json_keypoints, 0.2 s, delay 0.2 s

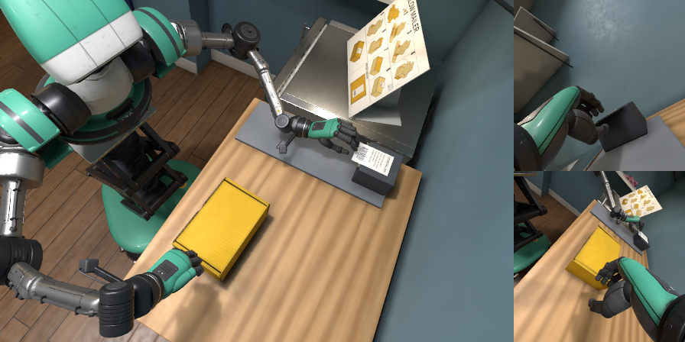R 556 -235 992, 4 -4 -100, -5 100 -4, 39, tips 15 20 124, 21 74 125, 4 74 125, -13 75 122, -28 77 109. L 704 361 938, 89 21 -41, -39 -10 -91, 24, tips 15 -27 124, 21 -66 125, 4 -66 125, -12 -67 122, -27 -69 109. Base. Camera 742 -258 1724, -24 42 -87, 80 59 6
{"right": {"points": [551.8, -230.4, 1111.8, 557.7, -263.8, 993.1, 554.5, -205.4, 990.9], "thumb": [15.1, 20.2, 124.2], "index": [20.9, 73.6, 125.4], "middle": [4.1, 73.9, 125.0], "ring": [-12.5, 74.7, 122.0], "little": [-27.8, 76.6, 109.3]}, "left": {"points": [597.7, 335.3, 987.1, 695.7, 358.3, 918.2, 713.0, 362.9, 958.4], "thumb": [15.4, -27.3, 123.8], "index": [20.6, -66.4, 124.9], "middle": [4.0, -66.2, 124.8], "ring": [-12.4, -66.9, 121.9], "little": [-27.3, -69.4, 109.3]}, "base": [0.0, 0.0, 0.000]}

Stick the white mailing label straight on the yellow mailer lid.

{"right": {"points": [551.9, -230.4, 1111.8, 557.8, -263.9, 993.0, 554.6, -205.3, 990.9], "thumb": [15.2, 20.7, 124.3], "index": [20.8, 73.8, 125.4], "middle": [4.1, 73.7, 124.9], "ring": [-12.5, 75.3, 122.0], "little": [-27.7, 77.2, 109.3]}, "left": {"points": [621.5, 341.1, 985.8, 720.1, 364.3, 918.3, 736.2, 368.6, 955.8], "thumb": [15.4, -29.3, 124.8], "index": [20.5, -64.4, 125.9], "middle": [4.0, -63.2, 125.8], "ring": [-12.4, -62.4, 121.9], "little": [-27.2, -65.4, 109.3]}, "base": [0.1, 0.1, 0.000]}
